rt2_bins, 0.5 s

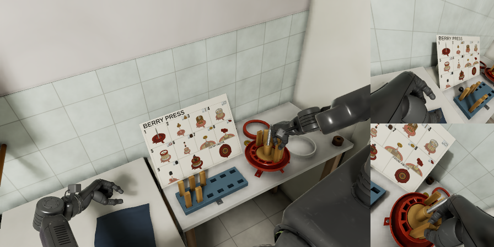R 385 -260 150, 0 -1 -100, 98 -17 0, 0, tips 16 36 125, 17 58 126, 7 45 63, -10 43 56, -22 42 51. L 519 358 192, -29 -69 -67, -92 38 0, 11, tips 15 -28 124, 15 -66 126, 6 -43 74, -10 -40 66, -22 -39 59. Base. Camera -66 387 883, 69 -37 -62, -54 -83 -10

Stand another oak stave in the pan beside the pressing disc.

0 128 128 118 128 128 128 255 128 128 128 128 128 128 128 128 128 128 128 128 128 128 128 128 128 128 128 128 128 224 128 128 128 128 128 128 128 128 128 128 128 128 128 128 128 128 128 128
